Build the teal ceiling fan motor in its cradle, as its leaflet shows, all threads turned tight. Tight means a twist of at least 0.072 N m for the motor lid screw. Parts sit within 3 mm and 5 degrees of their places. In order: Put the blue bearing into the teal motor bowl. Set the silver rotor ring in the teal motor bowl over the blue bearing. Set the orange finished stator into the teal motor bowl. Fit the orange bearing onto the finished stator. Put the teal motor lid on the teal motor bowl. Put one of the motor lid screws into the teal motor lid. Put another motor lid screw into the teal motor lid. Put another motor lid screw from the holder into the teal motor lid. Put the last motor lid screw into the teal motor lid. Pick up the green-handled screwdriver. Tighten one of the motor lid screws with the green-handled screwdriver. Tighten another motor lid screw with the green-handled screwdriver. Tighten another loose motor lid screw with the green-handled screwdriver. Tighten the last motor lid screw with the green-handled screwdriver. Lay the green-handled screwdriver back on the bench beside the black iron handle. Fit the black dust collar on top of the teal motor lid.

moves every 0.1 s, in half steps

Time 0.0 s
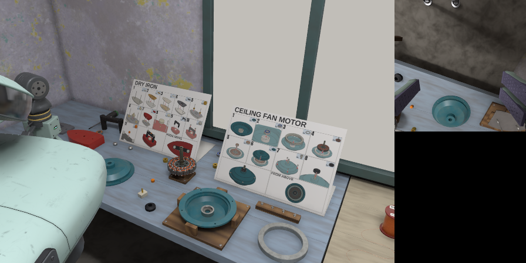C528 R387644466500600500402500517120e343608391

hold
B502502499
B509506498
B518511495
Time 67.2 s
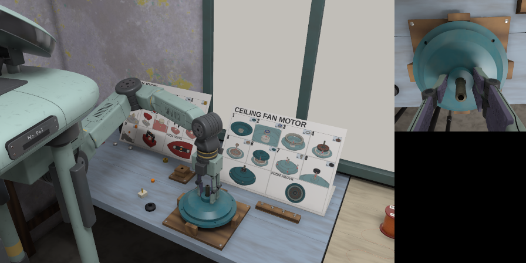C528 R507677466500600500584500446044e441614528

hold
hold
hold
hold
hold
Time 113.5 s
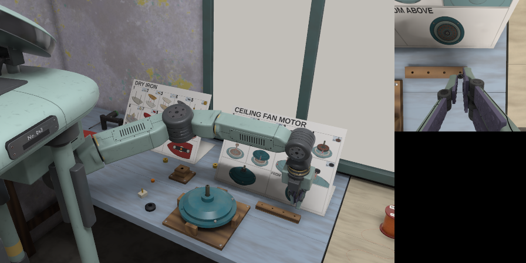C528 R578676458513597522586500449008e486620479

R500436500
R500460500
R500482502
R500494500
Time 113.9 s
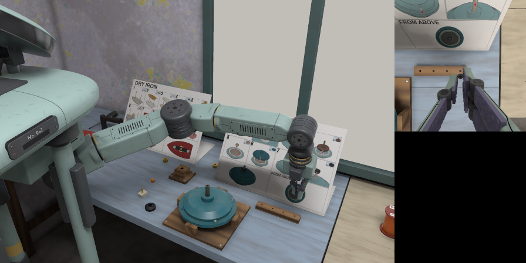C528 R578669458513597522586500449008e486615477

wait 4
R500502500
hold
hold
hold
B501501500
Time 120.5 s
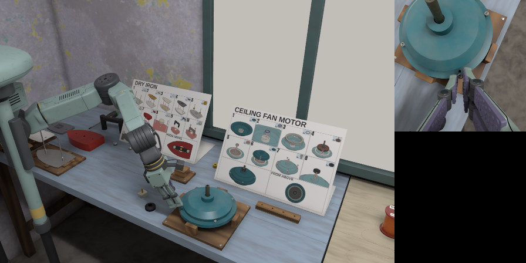C528 R482680460535594500490504401008e419614540

R514520503
R508516502
R504514501
hold
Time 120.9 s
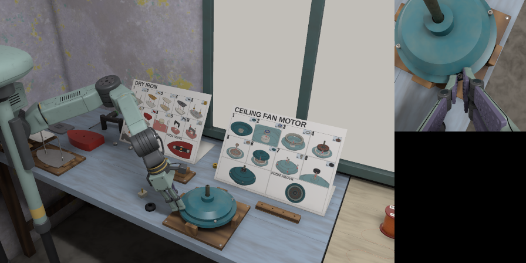C528 R483683460535594500490504401008e420616540

hold
hold
R500500500500500500510
R500500500500500500506
hold
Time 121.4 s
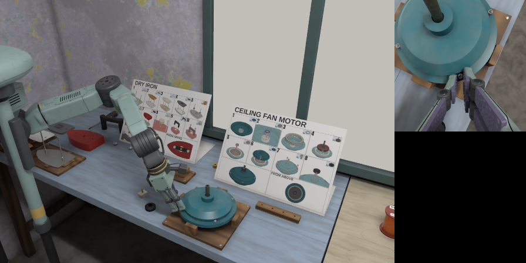C528 R483683460535594500490504401012e420616540

hold
hold
hold
R496482501
R489464503500502500530
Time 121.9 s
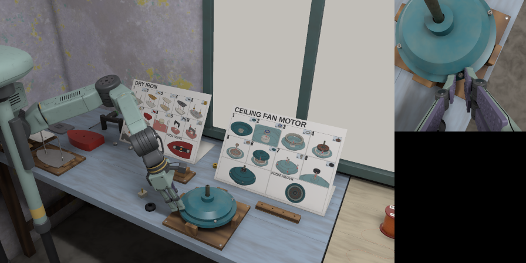C528 R483681460535594500490504401014e420616540

R482448512502504500500
R476446529504508501500
R459462554505516503500
R443484578509524504500
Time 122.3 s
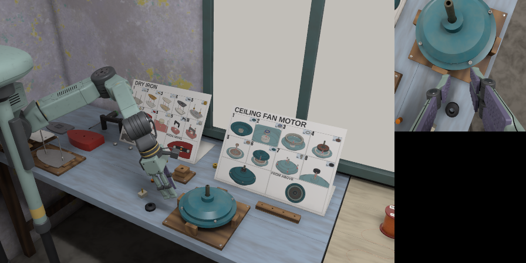C528 R476672468534594500482507402037e415610547

R434498588509526506500
R429498591511528507500
R432500588509528506500
R431500592511528507500
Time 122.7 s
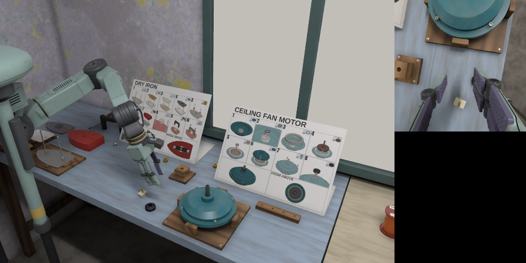C528 R462672487531595500463512408044e403607565

R432500590509528506500
R429498591511528507500
R432500590509528506500e415512573
R432500590508528508500
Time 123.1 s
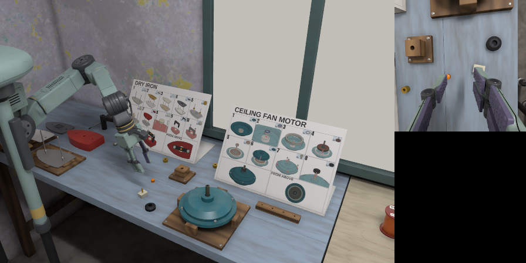C528 R448672505528596500445516418044e387608581

R433500590508528508500
R433498592509528506500
R433500592509530506500
R435500593507530506500
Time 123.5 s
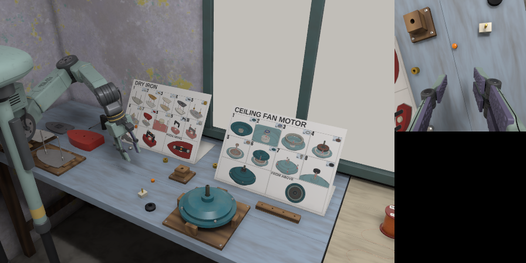C528 R434671524524597500429518432044e366611593

R439500594506528508500
R440498596506528508500
R444498597507528506500
R444500597507528506500
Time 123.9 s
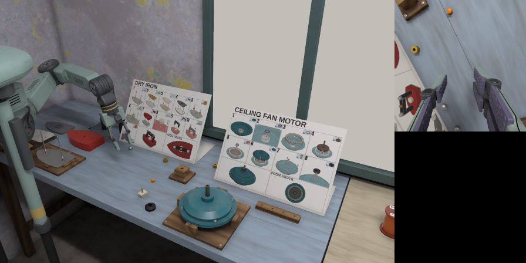C528 R423671543520598499416517449044e342617600

R447500600507528506500
R447498602507530506500
R451498601507530506500
R453498602506530508500
